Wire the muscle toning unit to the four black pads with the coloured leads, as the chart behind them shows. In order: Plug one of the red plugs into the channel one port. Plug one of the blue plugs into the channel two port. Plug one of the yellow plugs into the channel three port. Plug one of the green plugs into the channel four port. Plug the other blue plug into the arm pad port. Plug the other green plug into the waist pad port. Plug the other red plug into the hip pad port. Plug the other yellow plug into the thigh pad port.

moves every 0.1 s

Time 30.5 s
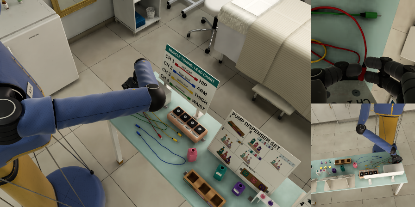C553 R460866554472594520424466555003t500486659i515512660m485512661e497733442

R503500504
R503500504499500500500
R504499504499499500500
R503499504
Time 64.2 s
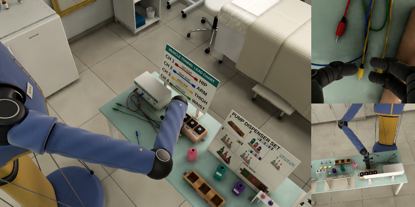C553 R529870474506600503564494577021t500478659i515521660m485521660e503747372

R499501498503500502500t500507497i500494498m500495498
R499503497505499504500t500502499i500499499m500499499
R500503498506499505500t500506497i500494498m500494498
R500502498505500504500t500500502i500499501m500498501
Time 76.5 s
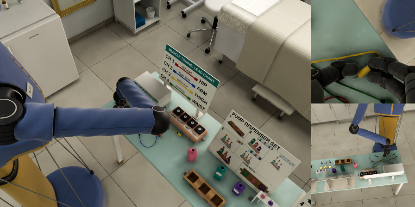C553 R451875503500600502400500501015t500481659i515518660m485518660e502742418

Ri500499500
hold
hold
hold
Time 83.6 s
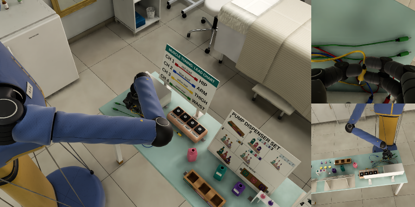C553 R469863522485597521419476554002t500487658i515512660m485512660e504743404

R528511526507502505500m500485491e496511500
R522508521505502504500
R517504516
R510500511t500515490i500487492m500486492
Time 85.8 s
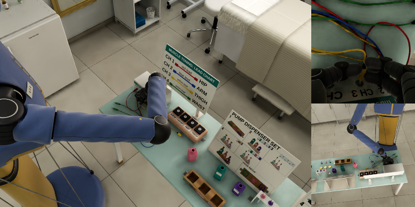C553 R484866535480594529422467554002t500487658i515512660m485512660e502745409

R502499503t500513492m500488494
Rt500515490i500487493m500486492
R500498502t500513492i500489494m500488493
Rt500515490i500487493m500486492
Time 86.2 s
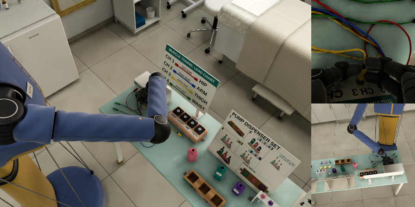C553 R484866536480594529422467554002t500487658i515512660m485512660e502745410

Rt500517489i500486492m500485491
Ri500485492m500484491
R499500502
R500500503500501499500
R501500503
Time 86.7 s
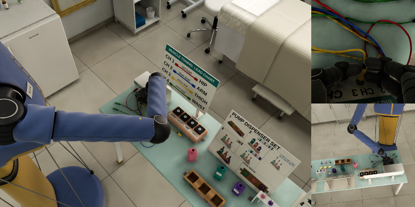C553 R484867536481594529423468554002t500487658i515511660m485512660e502746410

R501499504
R502499504
R502499504
R503499504
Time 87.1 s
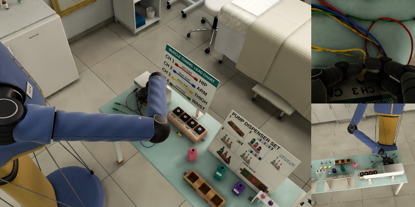C553 R485867537481594529423468554002t500487658i515511660m485511660e502746411

R504499505
R505499506
R505499506
hold
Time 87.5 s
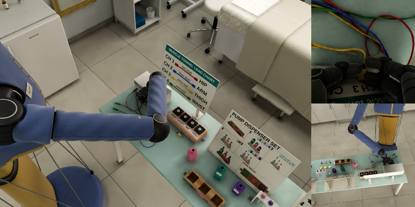C553 R486867538481594529423468554002t500487658i515512660m485511660e502746412

hold
R501498502
R500498500
R499498500
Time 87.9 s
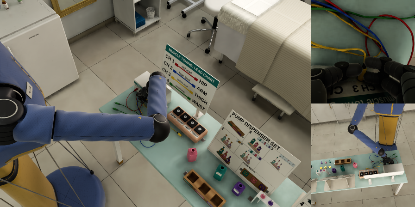C553 R486867538482594529423468555002t500487658i515512660m485511660e502746412

R499498499
hold
hold
R498499499
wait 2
R499499500
hold
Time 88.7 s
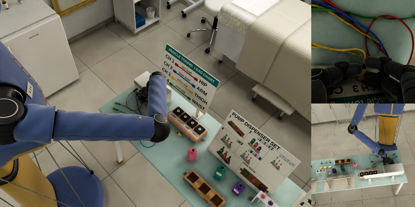C553 R486867538481594529423468555002t500487658i515511660m485511660e502746411

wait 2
Ri500486492m500485492
R498498499t500508494i500494495m500493495
Rt500496499i500504499m500504499
Rt500491501i500509500m500509500
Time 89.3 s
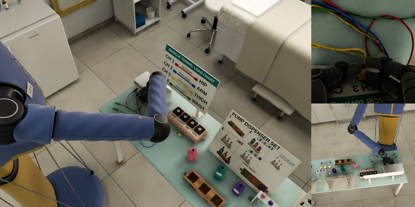C553 R486866537481594529423468555004t500486658i515513660m485513660e502746411

Rt500490501i500509500m500510500
Rt500493501i500507500m500507500
R498499500t500498500i500503500m500502500
hold
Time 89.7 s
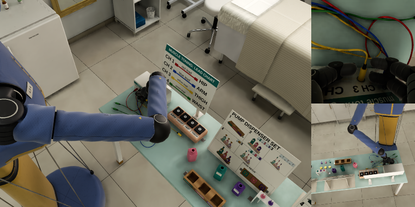C553 R485866537481594529423468555022t500477659i515522660m485521660e502746411

Ri500499500
hold
R498496499
R498490496
R497485492500499500500
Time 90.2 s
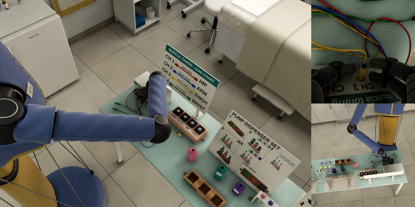C553 R485864536481594529423468555021t500477659i515521660m485521660e503745410

R496484491500496499500
R495484491500492497500
R492486494500486495500
R488488496500480493500
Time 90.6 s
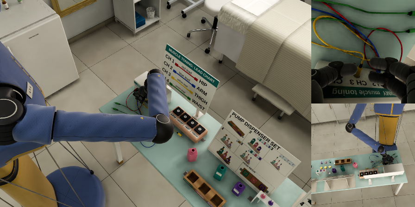C553 R483858532482595527413472541021t500477659i515521660m485521660e505740407

R483492498499476492500
R480493500499472491500e502479523
R478496500499471491500e501479527
R477497502498470492500
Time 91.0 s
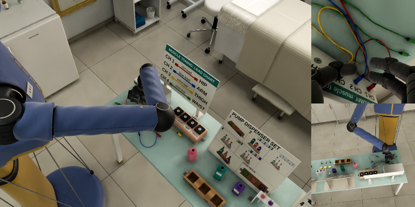C553 R475856531485597519401484502021t500477659i515521660m485521660e506731415

R476500502498470493500
R475501504498470493500
R474503504498470493500
R474504505498470494500
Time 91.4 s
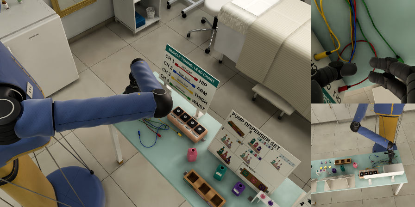C553 R464857532488599511409494459021t500477659i515521660m485521660e504725428

R473505505498469495500e490488536
R474506506497470496500e488487538
R473508506497470496500
R473510505497470496500
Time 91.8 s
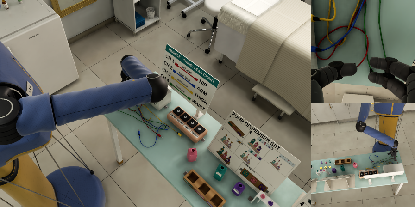C553 R454861534491600503437497423021t500477659i515521660m485521660e499720444

R474511505497471497500
R476512505497473498500
R480512504497477499500
R483512503497482499500
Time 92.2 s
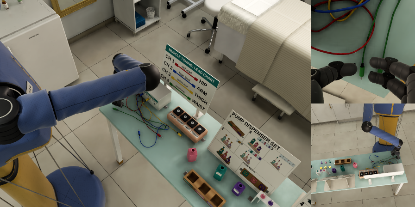C553 R445867536494600496470494405021t500477659i515521660m485521660e491719458

R486512502498488499500
R490510501499493499500
R495504501500497500500
hold
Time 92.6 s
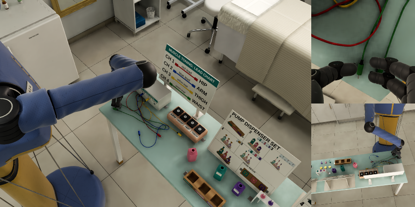C553 R442870536495600494479493402021t500477659i515521660m485521660e488721464

hold
hold
hold
hold
R500499501
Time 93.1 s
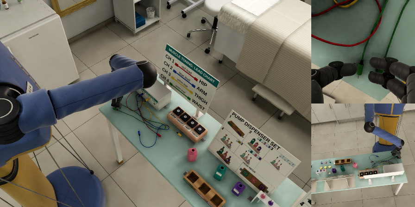C553 R442870536495600494479493402021t500477659i515521660m485521660e488721464

hold
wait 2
R499500500t500501500
R500502501t500506497i500496498m500495498
R500504501t500501500i500499500m500499500
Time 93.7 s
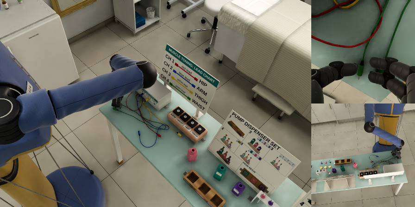C553 R442871537495600494479493402018t500479658i515520659m485520660e488721464

R500505501500501499500t500506497i500495498m500495498
R500505501t500500501i500499501m500499501
R499504501t500502499i500498499m500497499
R498503501t500507497i500494498m500493497e499508499
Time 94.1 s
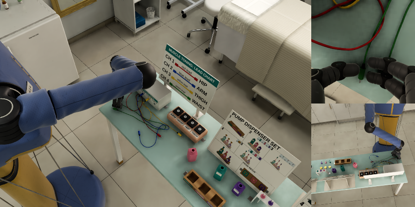C553 R442873537495600494478493403012t500482657i515517659m485517659e487723464

R496502501t500501500i500499500m500499500e499513497
R496502500t500503500i500497500m500497500e500515494
R496502500t500495503i500503502m500504502e499512497
R496503500m500503502e499508498
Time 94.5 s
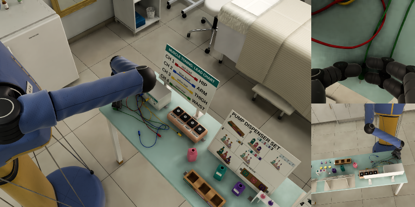C553 R441874537495600494478493403006t500485657i515514659m485514659e487728462

R497502501
R499500502500501499500i500501501
R499499502501501499500
R500499502501501500500
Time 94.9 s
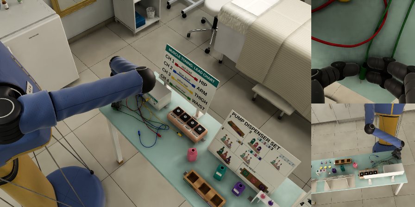C553 R441875538496600495477494403013t500481658i515517660m485516660e487729463

R500499502502501499500
R500499502503502499500
R500499502503502499500
R500499502503501499500
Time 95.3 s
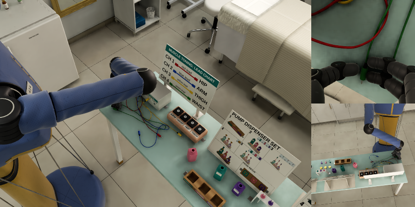C553 R441875539497600498475497403013t500481658i515517660m485517660e488729461

R499500502503500498500
R499502500
R498502499
hold
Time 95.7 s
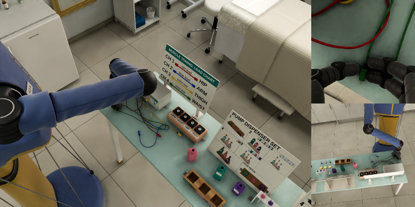C553 R441876539498600501475500403013t500481658i515517660m485516660e488730460

hold
Rm500501500
hold
hold
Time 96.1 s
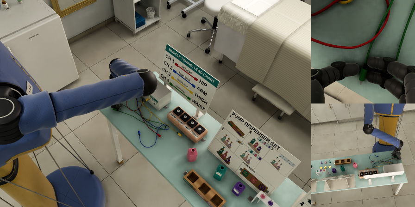C553 R441876539498600501475500403013t500481658i515517660m485517660e488730460

hold
R498500500500501500500t500505500i500495500m500495500
R498500499500502500500
R498500499500502500500t500505500i500495500m500495500
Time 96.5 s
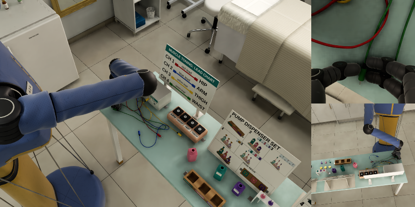C553 R441876538498600501473500404007t500485658i515514660m485514660e488730459

Rt500499500i500495500m500499500
Rt500499500i500499500
Rt500506496i500495497m500494497
Rt500514492i500490494m500489494
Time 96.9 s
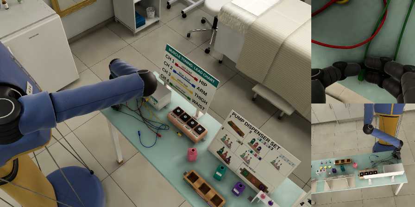C553 R441876538498600501473500404005t500485658i515511660m485513660e488730459

Rt500518489i500486492m500485491
hold
Rt500513492i500489494m500488493
R499499500t500511494i500491496m500489495
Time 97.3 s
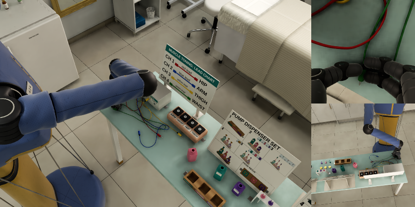C553 R441876538498600501473500404001t500487657i515511659m485512659e488730459

R499494500
R499486500i500490495
R500480500500503500500
R501478499501508501500
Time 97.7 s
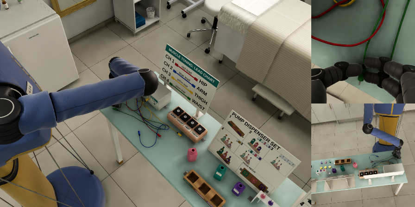C553 R441871538498600501471501404002t500487658i515511660m485512660e490728458

R504479496501514502500
R508479494502519503500t500513492i500489494m500488493
R513479490502523504500t500515491i500488493m500486493
R518480487502526505500t500516490i500486492m500485492
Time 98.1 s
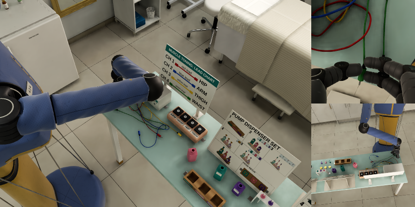C553 R445862536495600505446502416001t500487658i515511660m485512660e496726448

R521483485501528505500t500517489m500484491e517502460
R523487484501529506500i500485492e515504459
R523491484501530506500e513508458
R524494485501530506500e511511457
